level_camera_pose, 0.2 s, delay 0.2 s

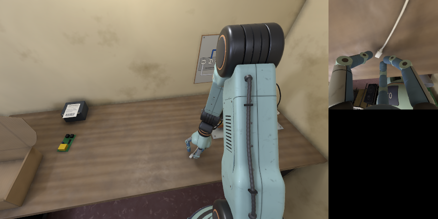R 158 706 383, -15 97 -17, 76 0 -65, 19, tips 0 -36 146, 7 4 146, -7 4 147. Base. Head -33 45. Camera 742, 0 71 70, 100 0 0
R539677346485597483576500435019t500500500i500500500m500500500 B500500500 E500500

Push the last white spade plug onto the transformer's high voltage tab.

R540683346485597483576501435019t500500499m501500500
